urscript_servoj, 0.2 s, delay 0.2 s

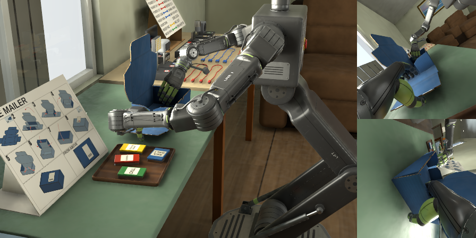R joints 55 49 -74 104 81 -41 -64, 480 -109 26, 47 8 -88, -16 99 0, 50, tips 15 14 124, 21 79 126, 4 79 125, -12 79 122, -28 82 109. L joints 37 53 -45 70 135 -78 -96, 451 250 40, -1 -55 -84, -5 84 -54, 66, tips 15 -7 124, 21 -88 125, 4 -87 125, -12 -88 121, -27 -90 109. Torso joints 357. Base. Camera -142 1770 727, 27 -89 -37, -96 -29 -1
servoj([0.9652, 0.8552, -1.2979, 1.8099, 1.4152, -0.7130, -1.1151]) # right
rq_move(122) # right
set_thumb([0.015, 0.014, 0.124]) # right
set_index([0.021, 0.079, 0.126]) # right
set_middle([0.004, 0.079, 0.125]) # right
set_ring([-0.012, 0.079, 0.122]) # right
set_little([-0.028, 0.082, 0.109]) # right
servoj([0.6504, 0.9184, -0.7853, 1.2136, 2.3491, -1.3650, -1.6668]) # left
rq_move(80) # left
set_thumb([0.015, -0.007, 0.124]) # left
set_index([0.021, -0.088, 0.125]) # left
set_middle([0.004, -0.087, 0.125]) # left
set_ring([-0.012, -0.088, 0.121]) # left
set_little([-0.027, -0.090, 0.109]) # left
set_torso([0.357])
set_base([0.000, 0.000, 0.0000])

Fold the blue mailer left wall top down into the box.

servoj([1.0456, 0.7940, -1.3353, 1.7367, 1.4666, -0.8368, -0.9592]) # right
set_index([0.021, 0.080, 0.125]) # right
set_middle([0.003, 0.079, 0.125]) # right
set_ring([-0.012, 0.079, 0.121]) # right
set_little([-0.027, 0.081, 0.109]) # right
servoj([0.6511, 0.9204, -0.7850, 1.2169, 2.3494, -1.3643, -1.6641]) # left
rq_move(82) # left
set_thumb([0.016, -0.007, 0.124]) # left
set_ring([-0.012, -0.087, 0.122]) # left
set_little([-0.028, -0.089, 0.109]) # left
set_torso([0.356])
set_base([0.000, 0.000, -0.0001])
